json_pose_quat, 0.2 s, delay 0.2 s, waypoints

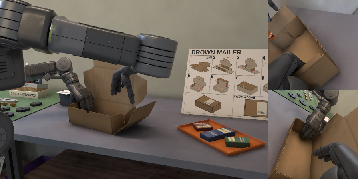R 453 -114 137, 6 10 -99, 15 98 11, 96, tips 15 -10 123, 21 104 125, 4 105 125, -12 106 121, -28 102 104. L 436 128 24, 0 0 -100, -1 100 0, 4, tips 14 -40 122, 16 -59 124, 4 -58 123, -12 -58 120, -27 -59 109. Base. Camera -356 -943 427, 71 67 -22, 68 -73 -4
{"right": {"position": [0.453, -0.114, 0.137], "rotation": [0.027, 0.076, 0.995, 0.052], "gripper": 0.096, "thumb": [0.015, -0.010, 0.123], "index": [0.021, 0.104, 0.125], "middle": [0.004, 0.105, 0.125], "ring": [-0.012, 0.106, 0.121], "little": [-0.028, 0.102, 0.104]}, "left": {"position": [0.436, 0.128, 0.024], "rotation": [0.001, 0.006, -1.000, -0.002], "gripper": 0.004, "thumb": [0.014, -0.040, 0.122], "index": [0.016, -0.059, 0.124], "middle": [0.004, -0.058, 0.123], "ring": [-0.012, -0.058, 0.120], "little": [-0.027, -0.059, 0.109]}, "base": [0.000, 0.000, 0.000]}

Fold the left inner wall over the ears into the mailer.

{"right": {"position": [0.459, -0.207, 0.156], "rotation": [0.011, 0.103, 0.992, 0.074], "gripper": 0.062, "thumb": [0.015, 0.011, 0.125], "index": [0.021, 0.085, 0.126], "middle": [0.004, 0.086, 0.125], "ring": [-0.012, 0.085, 0.121], "little": [-0.027, 0.087, 0.109]}, "left": {"position": [0.435, 0.128, 0.024], "rotation": [0.000, 0.006, -1.000, -0.001], "gripper": 0.000, "thumb": [0.014, -0.064, 0.111], "index": [0.020, -0.042, 0.117], "middle": [0.005, -0.046, 0.116], "ring": [-0.011, -0.057, 0.119], "little": [-0.027, -0.057, 0.108]}, "base": [0.000, 0.001, 0.000]}
